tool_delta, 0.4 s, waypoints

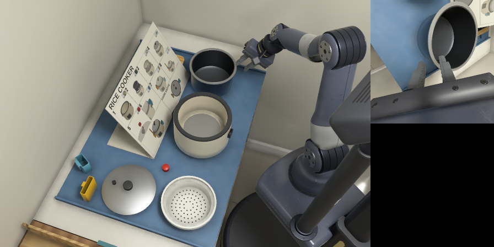R 224 1174 1005, -49 86 17, -81 -51 27, 30. Base. Camera 2199, 0 85 53, 100 0 0

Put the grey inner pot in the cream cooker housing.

R500500558500500500500 B500500500
